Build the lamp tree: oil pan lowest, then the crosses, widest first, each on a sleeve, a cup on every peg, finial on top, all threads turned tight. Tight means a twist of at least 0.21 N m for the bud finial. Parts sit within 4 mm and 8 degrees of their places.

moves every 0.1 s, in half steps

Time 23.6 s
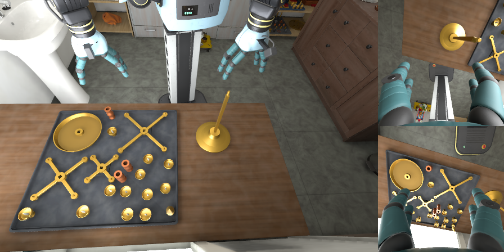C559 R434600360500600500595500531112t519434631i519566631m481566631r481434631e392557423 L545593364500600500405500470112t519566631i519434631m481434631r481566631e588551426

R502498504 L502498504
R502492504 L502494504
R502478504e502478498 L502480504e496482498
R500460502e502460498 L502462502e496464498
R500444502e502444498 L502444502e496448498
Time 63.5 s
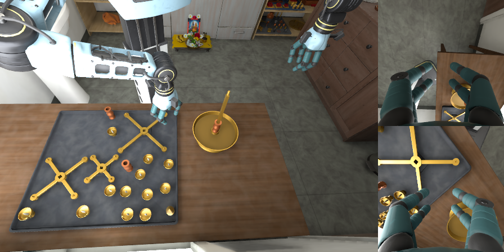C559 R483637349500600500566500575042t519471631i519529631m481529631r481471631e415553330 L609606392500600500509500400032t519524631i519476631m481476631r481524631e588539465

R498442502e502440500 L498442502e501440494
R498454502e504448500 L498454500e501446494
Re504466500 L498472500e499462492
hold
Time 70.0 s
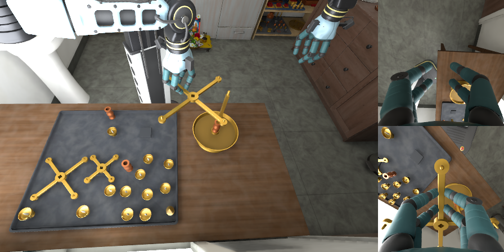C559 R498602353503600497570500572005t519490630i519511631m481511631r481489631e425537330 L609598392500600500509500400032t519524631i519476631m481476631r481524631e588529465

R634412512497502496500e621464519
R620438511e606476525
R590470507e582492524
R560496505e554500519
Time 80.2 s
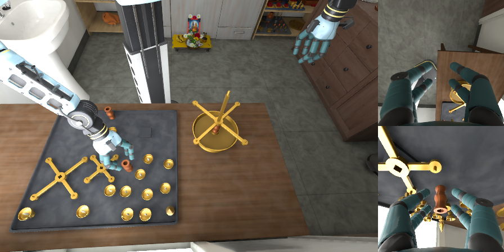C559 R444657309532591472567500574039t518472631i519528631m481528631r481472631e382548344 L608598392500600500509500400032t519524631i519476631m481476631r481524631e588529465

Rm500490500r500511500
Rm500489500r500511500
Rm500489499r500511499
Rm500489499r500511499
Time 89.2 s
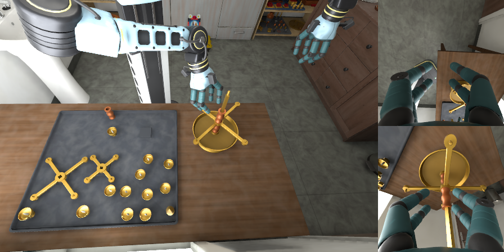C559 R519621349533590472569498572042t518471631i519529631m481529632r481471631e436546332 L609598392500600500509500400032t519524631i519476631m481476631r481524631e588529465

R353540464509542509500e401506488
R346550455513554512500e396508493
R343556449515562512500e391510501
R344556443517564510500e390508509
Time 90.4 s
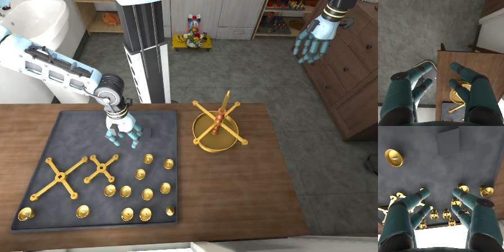C559 R446644322498599484598499482042t518471631i519529631m481529632r481471631e385545341 L608598392500600500509500400032t519524631i519476631m481476631r481524631e588529465

R336538442519566496500
R338538442517564494500
R338538444515562492500
R345538449511554493500
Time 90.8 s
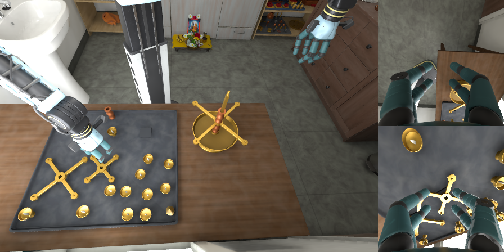C559 R420651312498600496586500448042t518471631i519529631m481529632r481471631e376543347 L608598392500600500509500400032t519524631i519476631m481476631r481524631e588529465

R356536454507540495500
R382534463504526497500
R411530473
R442524483e509508493
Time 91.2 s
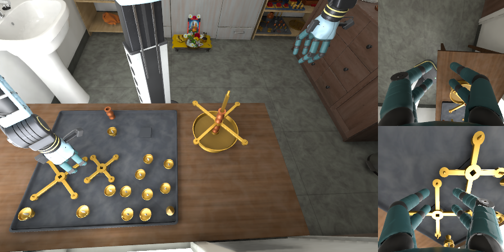C559 R400657306500600500575500434042t518471631i519529631m481529632r481471631e374544349 L608598392500600500509500400032t519524631i519476631m481476631r481524631e588529465

R469514492e509502493
hold
hold
hold
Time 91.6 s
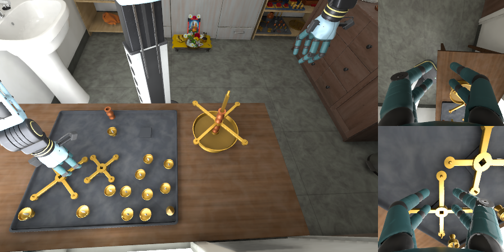C559 R396659305500600500574500433042t518471631i519529631m481529632r481471631e375544349 L608598392500600500509500400032t519524631i519476631m481476631r481524631e588529465

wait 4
R502500504
hold
hold
R502498502
hold
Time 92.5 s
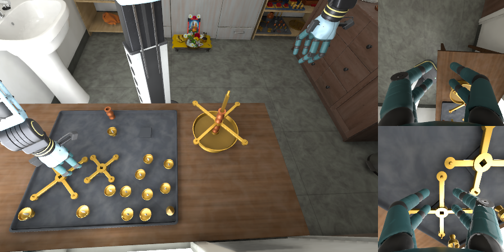C559 R396659305500600500574500433042t518471631i519529631m481529632r481471631e375544349 L608598392500600500509500400032t519524631i519476631m481476631r481524631e588529465

hold
hold
R500516502t500504501i500495500m500494500r500505500
R500532502
R500540502t500505500i500495500m500494499r500505500
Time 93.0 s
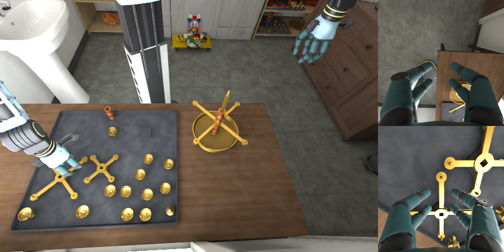C559 R397661305500600500574500433036t518474631i519526631m481526632r481474631e376545348 L608598392500600500509500400032t519524631i519476631m481476631r481524631e588529465

R502538502t500506500i500495500m500494500r500505500
R502530502t500506500i500495500m500494500r500505500
R500522502t500505500i500495500m500495500r500505500
R500514502t500506500i500495500m500494500r500505500
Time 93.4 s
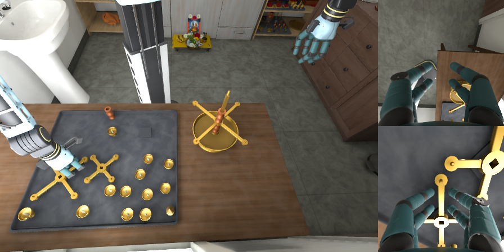C559 R397666305500600500574500433024t518481631i519521631m481519631r481479631e379549346 L608598392500600500509500400032t519524631i519476631m481476631r481524631e588529465

Rt500506500i500495500m500494500r500505500
Rt500506500i500495500m500495500r500505500
Rt500506500i500495500m500494500r500505500
Rt500506500i500495500m500494500r500505500
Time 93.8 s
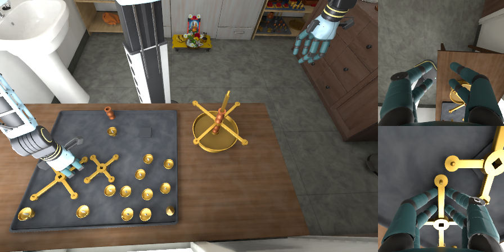C559 R397667305500600500574500433012t518487631i519516631m481514631r481484631e380550346 L608598392500600500509500400032t519524631i519476631m481476631r481524631e588529465

Rt500500499i500495500m500499500r500505500
Ri500499500r500505500
Rt500504499i500498499m500496498r500501499
Rt500515494i500481491m500479490r500517491
Rt500525487i500466479m500464478r500532479
R500498502t500530480i500458468m500457466r500540469
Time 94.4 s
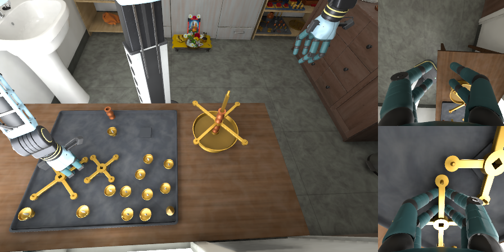C559 R397667305500600500574500433006t518490631i519512631m481511631r481489630e380550346 L608598392500600500509500400032t519524631i519476631m481476631r481524631e588529465

R500492502r500539470
R498484502t500529481
R500472502t500528482
R502458502
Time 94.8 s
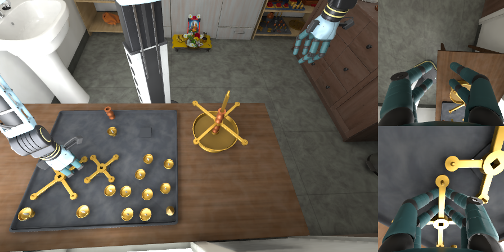C559 R397666305500600500574500433005t518491630i519512631m481511631r481490630e379549346 L608598391500600500509500400032t519524631i519476631m481476631r481524631e588529465

R515444506
R535430512
R568418520498498500500
R599410530498492502500
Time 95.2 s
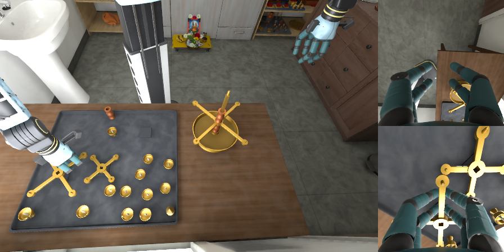C559 R401656306501600500574500433005t518491630i519512631m481511631r481490630e374543349 L608598391500600500509500400032t519524631i519476631m481476631r481524631e588529465

R626408538498486502500
R644406542498480502500
R652408545498476502500
R655410547498472500500e536494466
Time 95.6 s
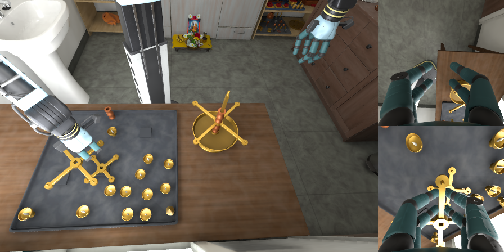C559 R422642312500600500580500440005t518491630i519512631m481511631r481490630e373540349 L608598392500600500509500400032t519524631i519476631m481476631r481524631e588529465

R655410547498472500500
R655410547500472500500
R653408549500472502500
R653408551498470502500e590492442
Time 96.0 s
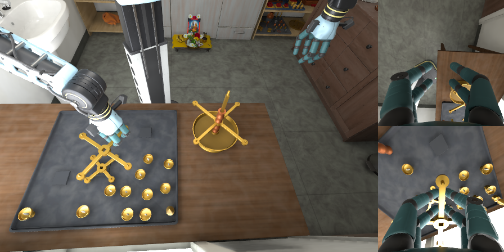C559 R447628319500600500588500453005t518491630i519512631m481511631r481490630e382540342 L608598391500600500509500400032t519524631i519476631m481476631r481524631e588529465

R653406553498470500500e600486444
R651406555498470500500e611486447
R648408556498472500500e623480452
R648410560498472500500
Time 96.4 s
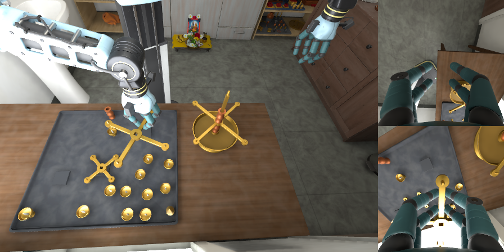C559 R472614327500600499595500468005t518491630i519512631m481511631r481490630e398538333 L609598392500600500509500400032t519524631i519476631m481476631r481524631e588529465

R647414564498472500500t500528483i500458467m500458466
R649418568498472500500
R650422573498472500500e652474492
R650426577498472500500e656476507
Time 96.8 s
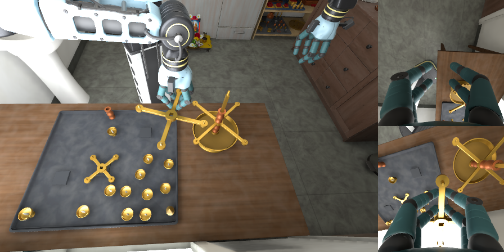C559 R496601338499600499599500483005t518491630i519512631m481511631r481490630e421534330 L609598392500600500509500400032t519524631i519476631m481476631r481524631e588529465

R649432581498472500500e656476523
R647442582498476498500e653480537
R635456579498480498500e641486547
R619470569e624488553
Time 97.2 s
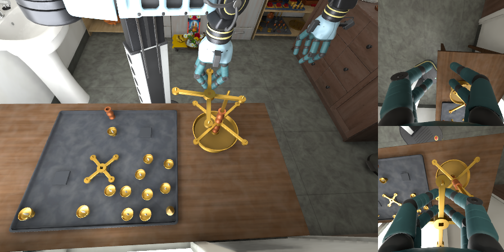C559 R520592350499600498600501497005t518491630i519512631m481511631r481490630e446531334 L609598392500600500509500400032t519524631i519476631m481476631r481524631e588529465

R590490553496492498500
R562506538
R534510520
hold
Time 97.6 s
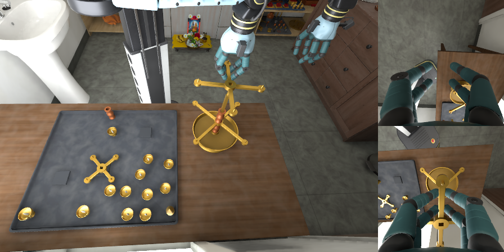C559 R533592357499600498600501501005t518491630i519512631m481511631r481490630e458531341 L609598392500600500509500400032t519524631i519476631m481476631r481524631e588530465

hold
hold
hold
Rt500527484
hold
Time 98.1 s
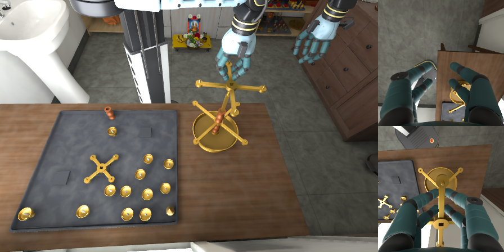C559 R534592358500600498600500501005t518491630i519512631m481511631r481490630e459531341 L609598392500600500509500400032t519524631i519476631m481476631r481524631e588530465

hold
R494496499
R492496499
hold
hold
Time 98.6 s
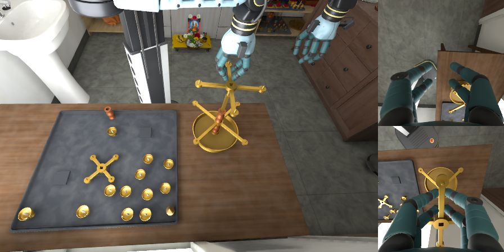C559 R533592357500600498600500501005t518491630i519512631m481511631r481490630e458531341 L609598392500600500509500400032t519524631i519476631m481476631r481524631e588530465

hold
R494498501497498496500
R494500503497496494500
R492506503497494492500
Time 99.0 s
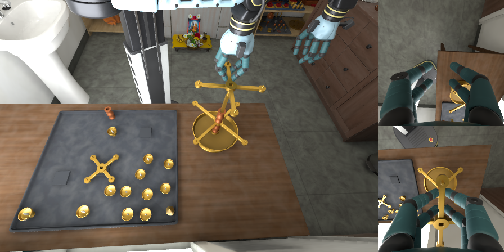C559 R533593357502600497600498502005t518491630i519512631m481511631r481490630e458531340 L609598392500600500509500400032t519524631i519476631m481476631r481524631e588530465

R494510501
R494512501498496496500
R496514500
R496516502
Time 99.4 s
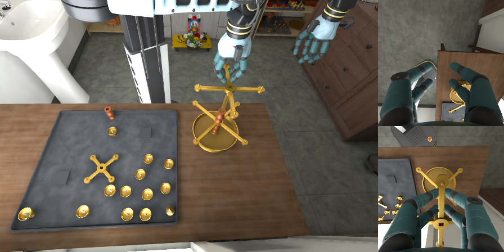C559 R533595357504600497600496504005t518491630i519512631m481511631r481490630e456533339 L609598392500600500509500400032t519524631i519476631m481476631r481524631e588530465

R496518502
R496520502
R496522502
R496524502
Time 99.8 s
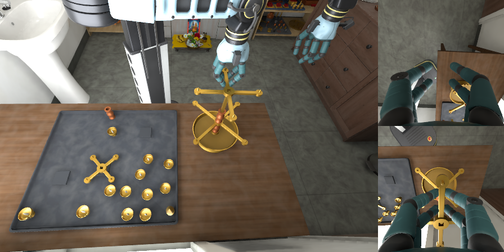C559 R533599357504600497600496504005t518491630i519512631m481511631r481490630e456535339 L609598392500600500509500400032t519524631i519476631m481476631r481524631e588530465

R496528500i500458466
R498534500
R496546502
R496564502
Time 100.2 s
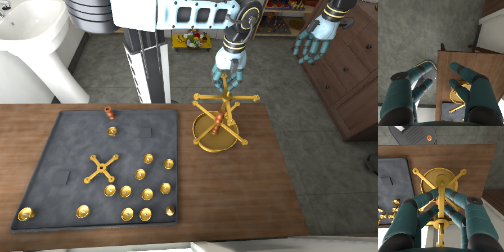C559 R533606357504600497600496504005t518491630i519512631m481511631r481490630e457538340 L609598392500600500509500400032t519524631i519476631m481476631r481524631e588530465

R496578502e511538511
R496578502e509534511
R496568502e507530511
R496548502e507524509
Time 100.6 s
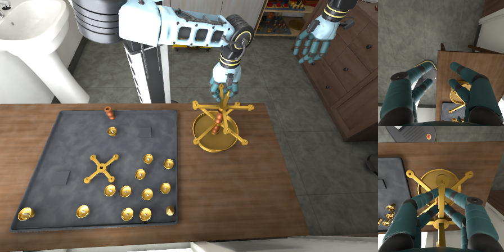C559 R533618357504600497600496504005t518491630i519512631m481511631r481490630e458543341 L609598392500600500509500400032t519524631i519476631m481476631r481524631e588529465

R496530502e505516507
R496514502t500526485m500457465e503508504
Re502502502
hold
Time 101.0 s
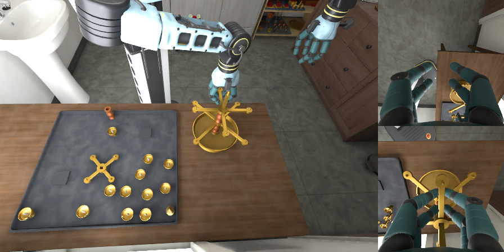C559 R533621357504600497600496504005t518491630i519512631m481511631r481490630e458545342 L609598392500600500509500400032t519524631i519476631m481476631r481524631e588529465

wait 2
R496498500t500514494i500475486m500475486r500522488
Rt500499500i500499500m500501500r500501500
Rt500498500i500502500m500502500r500498500
Rt500496500i500504500m500504500r500496500
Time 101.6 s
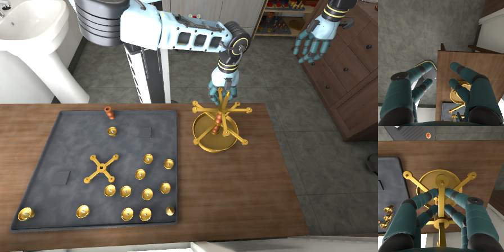C559 R532621357504600497600496504010t518488631i519515631m481514632r481488631e458545342 L609598392500600500509500400032t519524631i519476631m481476631r481524631e588529465

R498498502500500500500t500490500i500510500m500510500r500490500
Rt500482500i500516499m500515499r500484500
Rt500487500i500511500m500512499r500488500
Rm500506499
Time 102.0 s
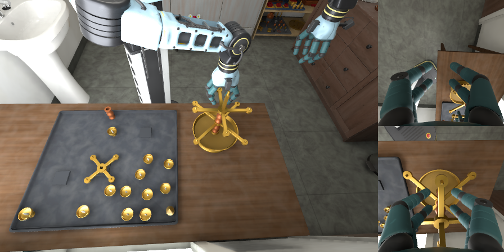C559 R533621357504600497600496504039t518473631i519527631m481527631r481474631e458545342 L609598392500600500509500400032t519524631i519476631m481476631r481524631e588529465

Ri500501500m500502500r500497500
hold
R496496500
R496492500
R496482500
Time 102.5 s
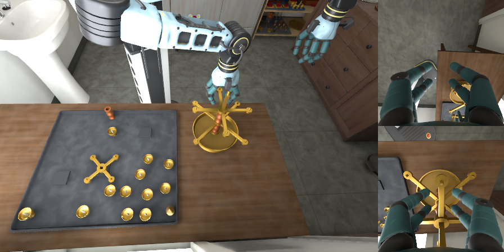C559 R533621357504600497600496504040t518472631i519528631m481528631r481472631e458545342 L609598392500600500509500400032t519524631i519476631m481476631r481524631e588529465

R498470502
R490458503
R477452503
R453454506500504500500
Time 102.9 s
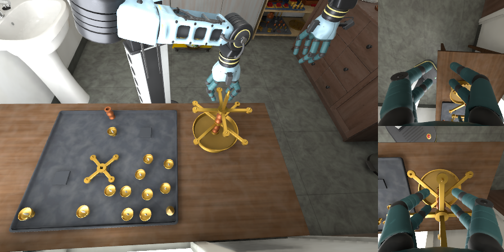C559 R532615358504600496600496504040t518472631i519528631m481528631r481472631e457542340 L609598392500600500509500400032t519524631i519476631m481476631r481524631e588529465

R420468510498510500500
R392484513494524501500e428480463
R369502514492538503500e418484464
R358518511487552505500e419492470
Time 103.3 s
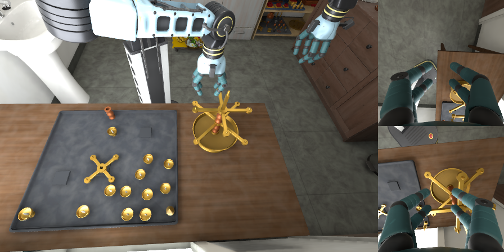C559 R517612359504600493600495494040t518472631i519528631m481528631r481472631e446539334 L609598392500600500509500400032t519524631i519476631m481476631r481524631e588529465

R352530506485562506500e420502476
R351542500485568508500e418510480
R350554492485572510500e421520486
R349566486486574512500e420528492
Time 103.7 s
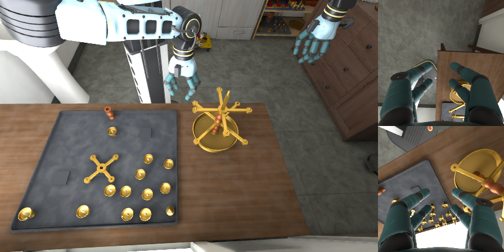C559 R497617359499599486593496465040t518472631i519528631m481528631r481472631e432540331 L609598392500600500509500400032t519524631i519476631m481476631r481524631e588529465

R349574482486574512500e422534499
R349578486486576514500e421538503
R348576492488576517500e423536507
R347572502490576519500
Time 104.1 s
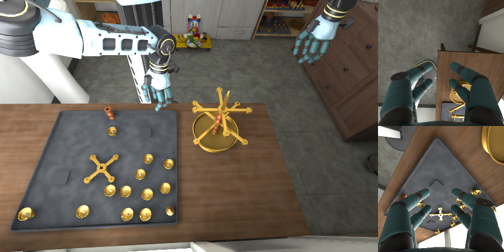C559 R470630356483597482568498427040t518472631i519528631m481528631r481472631e419546331 L609598392500600500509500400032t519524631i519476631m481476631r481524631e588529465

R345568511490576519500
R346562526492576519500
R345558534494576519500
R350552540496568520500e418518526
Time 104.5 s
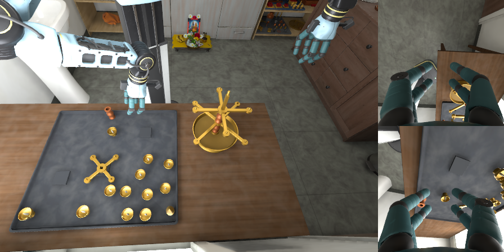C559 R446640359467594488532499405040t518472631i519528631m481528631r481472631e405551334 L609598392500600500509500400032t519524631i519476631m481476631r481524631e588529465

R360548541498554516500e415516534
R381544538499538512500e421514535
R408540531499522506500
R439530523500512504500
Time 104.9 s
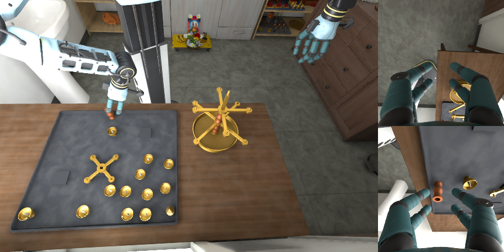C559 R426648365459591497507500400040t518472631i519528631m481528631r481472631e393553339 L608598392500600500509500400032t519524631i519476631m481476631r481524631e588529465

R466518514
hold
hold
hold
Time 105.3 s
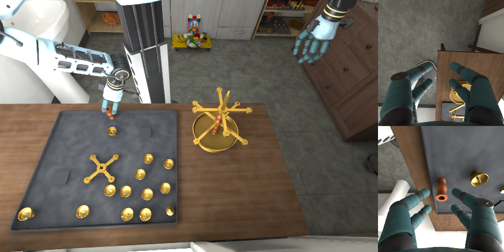C559 R422650366458591498505500400040t518472631i519528631m481528631r481472631e390554340 L609598392500600500509500400032t519524631i519476631m481476631r481524631e588529465

hold
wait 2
R502500502
hold
hold
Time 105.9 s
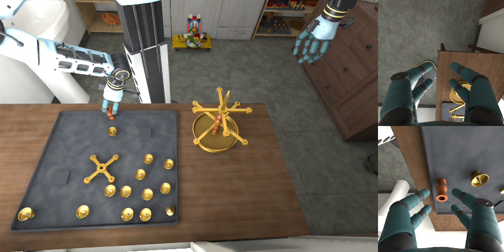C559 R422650366458591498505500400040t518472631i519528631m481528631r481472631e391554340 L609598392500600500509500400032t519524631i519476631m481476631r481524631e588529465

hold
hold
R500514500
R500528500
R500536500
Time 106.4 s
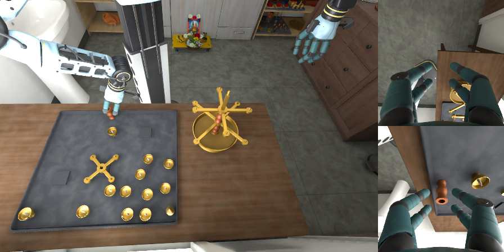C559 R422653366457590498505500400040t518472631i519528631m481528631r481472631e392555340 L609598392500600500509500400032t519524631i519476631m481476631r481524631e588529465

R498534500
R498528500
R498520502
R498512502
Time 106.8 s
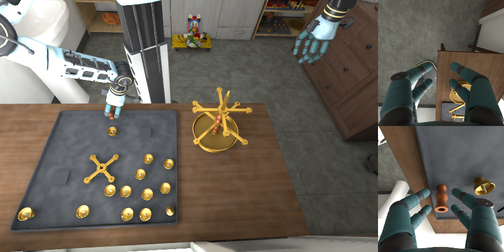C559 R422657366457590498505500400040t518472631i519528631m481528631r481472631e394558340 L609598392500600500509500400032t519524631i519476631m481476631r481524631e588529465

hold
R500502500
hold
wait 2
Rm500492500r500508500
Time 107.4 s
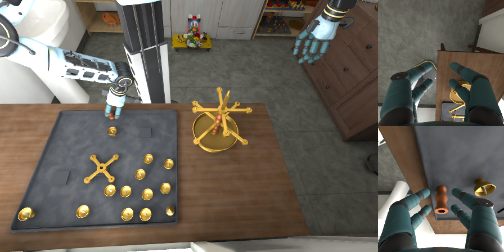C559 R422658366458591498505500400040t518472631i519528631m481528631r481473631e394558340 L609598392500600500509500400032t519524631i519476631m481476631r481524631e588529465

Rm500489500r500510501
Rm500489500r500510500
Rm500489499r500511499
Rm500489498r500512498
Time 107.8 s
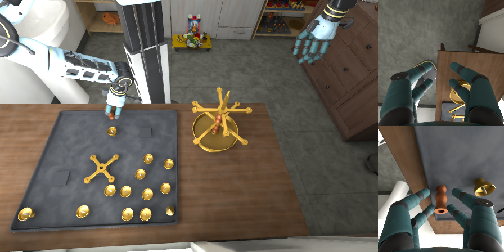C559 R422658366458591498505500400040t518472631i519528631m481519632r481481632e394558340 L609598392500600500509500400032t519524631i519476631m481476631r481524631e588529465

R498500502m500488498
Rm500487497r500513497
Rr500512497
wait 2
R498496502
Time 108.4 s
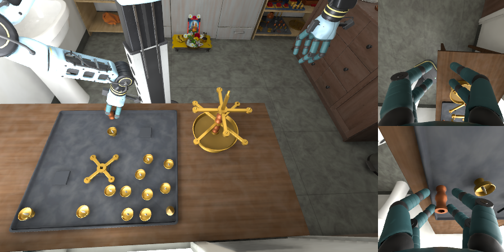C559 R422657366457590498505500400040t518472631i519528631m481519633r481482633e394558340 L609598392500600500509500400032t519524631i519476631m481476631r481524631e588529465

R498488502
R498474502
R500462500
R513456495
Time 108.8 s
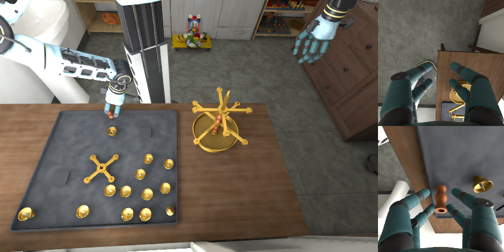C559 R422654366458591498505500400040t518472631i519528631m481518633r481481633e392556340 L608598392500600500509500400032t519524631i519476631m481476631r481524631e588529465

R529452489500498500500
R557448479500490500500e531484480
R584442468500482500500e556486471
R610436459500466500500
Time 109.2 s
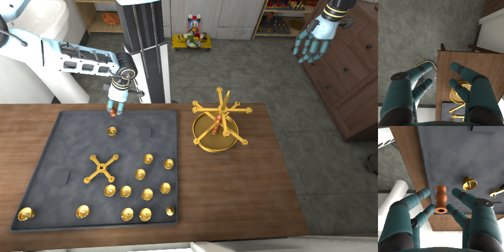C559 R430646363458591496509500400040t518472631i519528631m481518633r481481633e395554338 L608598392500600500509500400032t519524631i519476631m481476631r481524631e588529465

R627432453500452500500
R637430452500442500500
R639428452500438500500
R639422454500434500500e609468479
